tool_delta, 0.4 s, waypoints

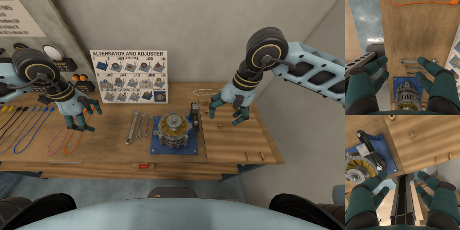R 182 343 245, -4 100 -4, 94 2 -35, 60, tips 19 -38 131, 19 38 131, -19 38 131, -19 -38 131. L -310 381 248, 0 100 0, 1 0 100, 59, tips 18 38 131, 19 -38 131, -19 -38 131, -19 38 131. Base. Head 0 54. Camera 578, 0 81 58, 100 0 0

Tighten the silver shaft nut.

R528605493498505519499t500499500i500500500m500500500r500500500 L500500500500500500501t500499500i500500500m500500500r500500500 B500500500 E500500
